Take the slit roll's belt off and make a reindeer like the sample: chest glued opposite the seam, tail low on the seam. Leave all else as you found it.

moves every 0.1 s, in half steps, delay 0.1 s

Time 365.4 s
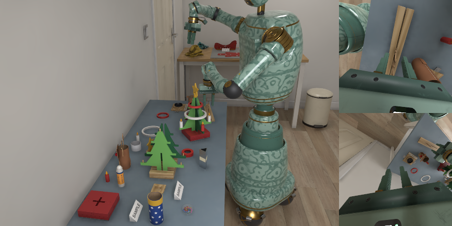C524 R528591733486598490559500419024e576553796 L549670659500600500400500499021e571621590

hold
hold
hold
hold
L500476500e494494499
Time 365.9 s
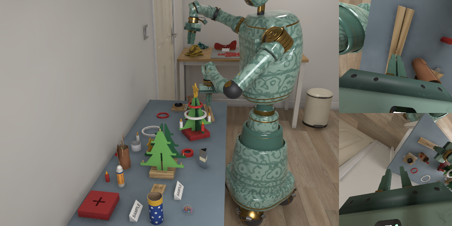C524 R528591733486598490559500419024e576553796 L549670659500600500400500499002e571621591

L500452500500494500500
L500438500500472500500
L498438500500448500500
L494436501500436498500
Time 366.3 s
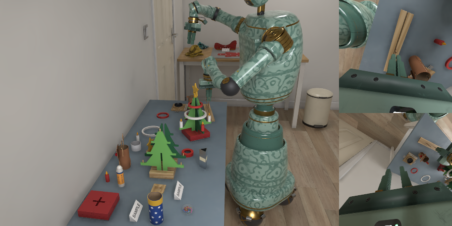C524 R528591733486598490559500419024e576553796 L549659659499600500402499479002e565614589

L486438502500434498500
L474442504500432498500e466444503
L464452505500434498500e473452508
L452462507500434500500e475458511
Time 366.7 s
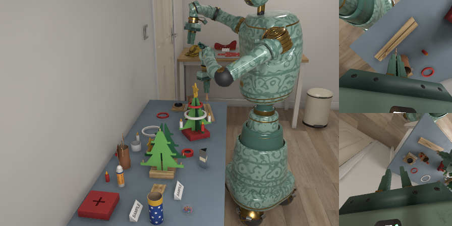C524 R528591733486598490559500419024e576553796 L544647660500600500423500436002e558602590

L445474508500432500500e480464515
L441484510500432500500e484474518
L437490509500434500500
L437496509500434502500
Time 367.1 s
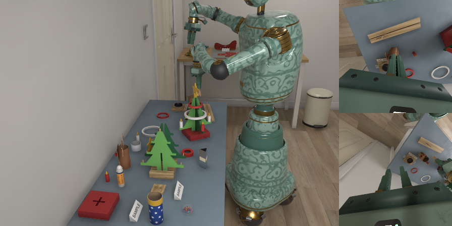C524 R528591733486598490559500419024e575553796 L532643662501600500462500407002e554596594

L439500508500434502500
L455500508500450502500
L468498504500466500500
L484498502500484500500
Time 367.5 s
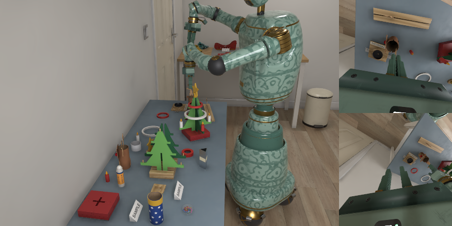C524 R528591733486598490559500419024e575553796 L521643663500600500499500400002e552592598

hold
hold
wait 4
L502500498
hold
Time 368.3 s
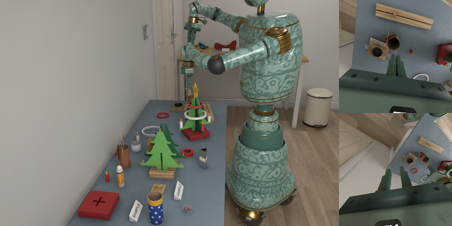C524 R528591733486598490559500419024e575553796 L521643663500600500501500400002e552592599

L502500500
hold
hold
L491508511
L485518522502502500500
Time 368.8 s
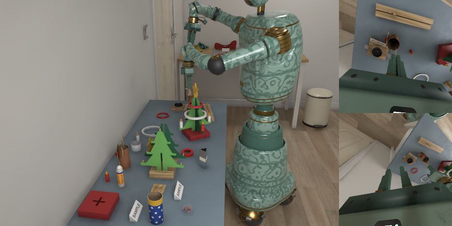C524 R528591733486598490559500419024e575553797 L520644664501600500501500400002e552592600

L489524520
L497526506500500500500
L500526500
L502522500e507522505
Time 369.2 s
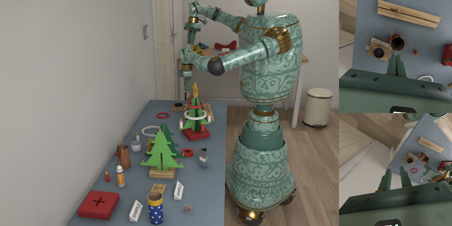C524 R528591733486598490559500419024e575553796 L519649666501600500500500400002e553596603

L500512500
hold
L500500500
hold
hold
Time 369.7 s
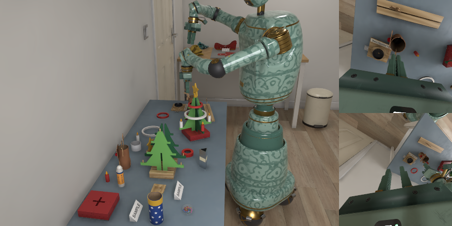C524 R528591733486598490559500419024e575554796 L518651666501600500500500400002e554598604

hold
L502508500
L502514500
L502512500
hold
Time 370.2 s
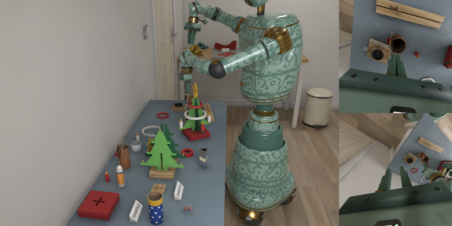C524 R528591733486598490559500419024e575554796 L519653666501600500500500400002e554599604

hold
L500500500500500500514
hold
hold
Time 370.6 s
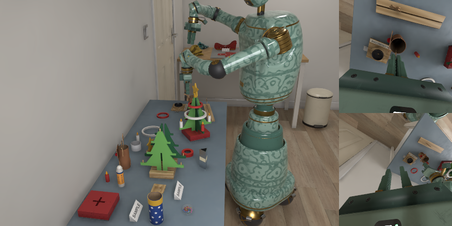C524 R528591733486598490559500419024e575554796 L518653666501600500500500400016e554599604

hold
hold
hold
L502478498
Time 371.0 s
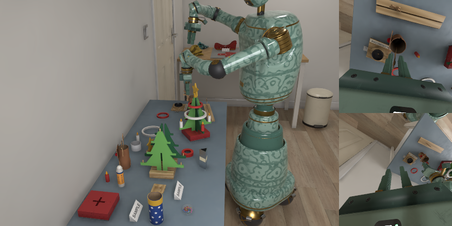C524 R528591733486598490559500419024e575554796 L519653666501600500500500400016e554599604

L502456500500502500503
L510448501500514500500
L523458505500528500504
L535476505500542500500
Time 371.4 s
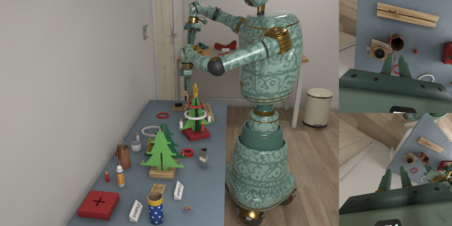C524 R528591733486598490559500419024e575554796 L521644667501600500491500400023e552594602

L545492508500554500504
L552502509500560500500
L554504509500562500505e509522495
L549506507500562500500e512526496
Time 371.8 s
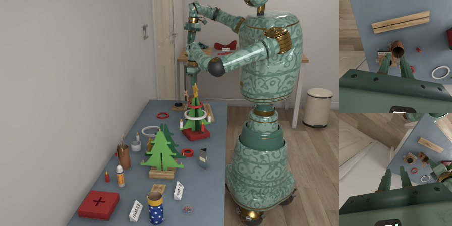C524 R528591733486598490559500419024e575554796 L531644668500600500451500413032e553596601

L550510509500562500504
L547516508500560500500
L545522508500560500500
L541528506502562500500e519540503
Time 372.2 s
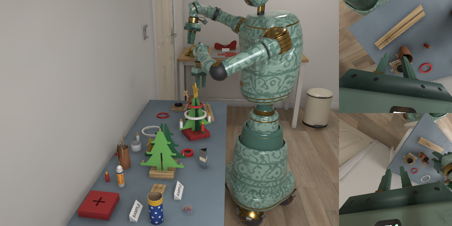C524 R528591733486598490559500419024e575553796 L540647670500600500418500443036e556602601

L537532507502562500500e523546505
L533536506500560500500e523544507
L529538506500558502500
L521530505500546502500
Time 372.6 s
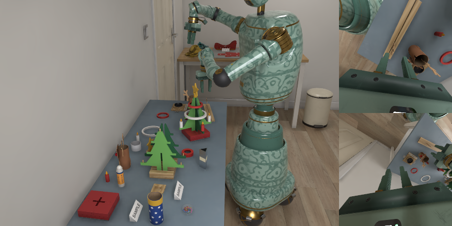C524 R528591733486598490559500419024e575554796 L547654671500600500402500479036e559609601

L514520502500532500500
L508510501500516500500
hold
hold
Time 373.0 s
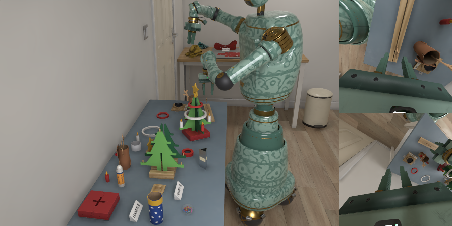C524 R528591733486598490559500419024e575554796 L549657672500600500400500499036e562614602

hold
hold
L498528502
L498556502
L500564502e535544507
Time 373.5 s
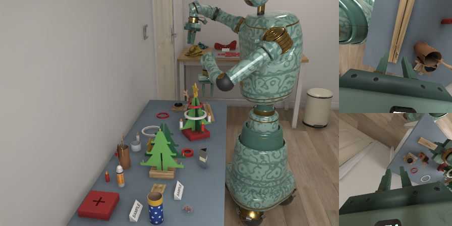C524 R528591733486598490559500419024e575554796 L549663672500600500400500498036e565617603

L500550500e529534506
L500528500
hold
hold
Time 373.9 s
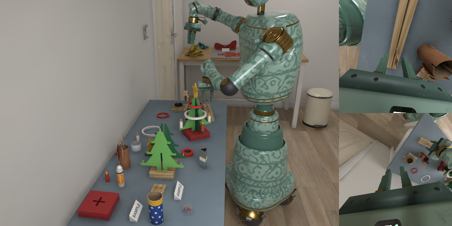C524 R528591733486598490559500419024e575553796 L549670672500600500400500498036e569622603

L500500500500500500464
hold
hold
L502498500
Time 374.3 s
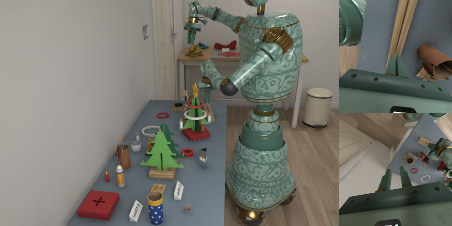C524 R528591733486598490559500419024e575553796 L549670672500600500400500498001e569622603

hold
hold
hold
L500476500
L498454498500506500500
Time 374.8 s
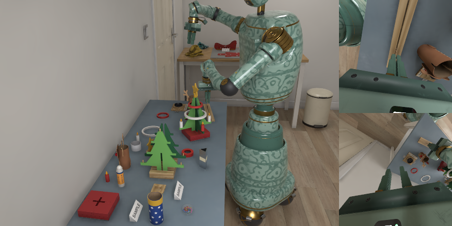C524 R528591733486598490559500419024e575553796 L549670672500600500400500498002e568621603

L492448497500528500500
L488456498500552500500
L484458498500566500500e484482502
L483458496500568500500e488484504
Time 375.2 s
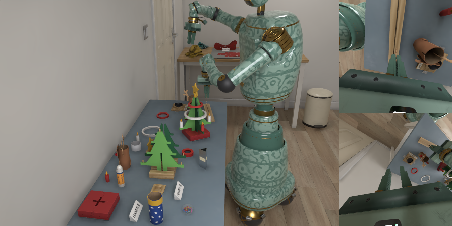C524 R528591733486598490559500419024e575554796 L547660672500600500403500524002e563615603

L483460496500568502500e488484504
L483462496500568502500e488484504
L481462497500568500500e488484504
L475458495500568500500e487480506
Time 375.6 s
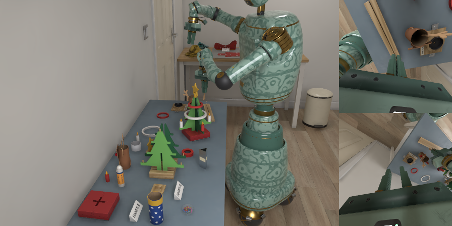C524 R528591733486598490559500419024e575554796 L544652671500600500422500563002e562613603

L469462494500568502500e489484506
L467470492500566502500e488482504
L463480493500566502500e490482503
L460486491500566502500
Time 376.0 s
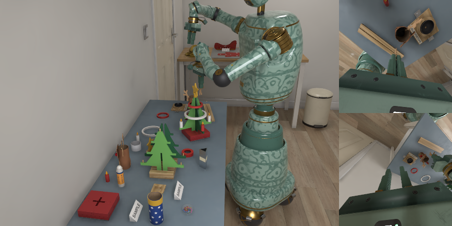C524 R528591733486598490559500419024e576553796 L536644670500600500466500594002e559608604

L469494494500552500500e497494505
L479496495500534500500e492490499
L490498497500518502500e494490497
hold
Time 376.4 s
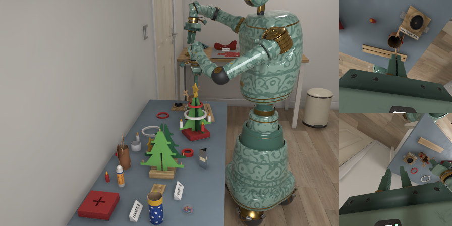C524 R528592733486598490559500419024e575554796 L531643669500600500497500600002e558607605

hold
hold
hold
L505510489500504502500
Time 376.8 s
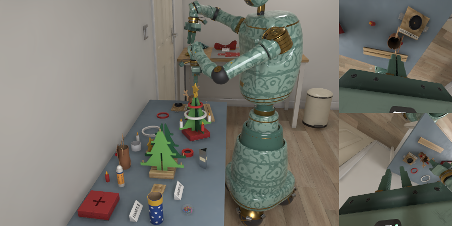C524 R528591733486598490559500419024e575553796 L530643669500600500500500600002e558606604

L509520479501506504500
L508524483
L505524493500502502500
L502524500
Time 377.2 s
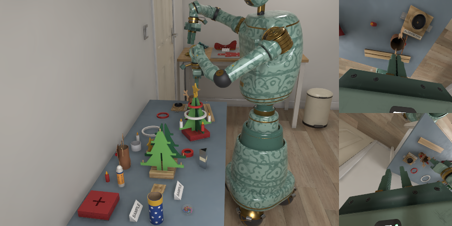C524 R528591733486598490559500419024e576553796 L532648666498600500503500600002e560611602

L500522500
L500514500
hold
hold
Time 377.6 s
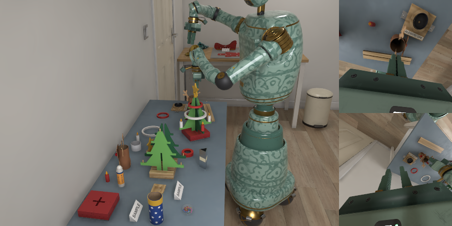C524 R528591733486598490559500419024e575553796 L532651666497600500503500600002e562613602

hold
hold
L500506500
L500514500
L502512500
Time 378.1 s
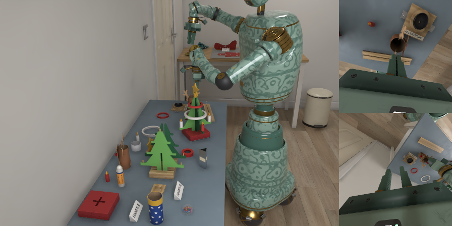C524 R528591733486598490559500419024e575553796 L532653666498600500503500600002e563614602

hold
hold
L500500500
hold
hold
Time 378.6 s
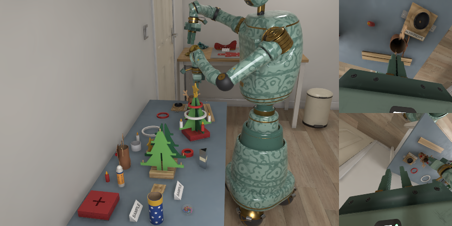C524 R528591733486598490559500419024e575553796 L532653666498600500503500600002e563615602

hold
hold
L500502500
hold
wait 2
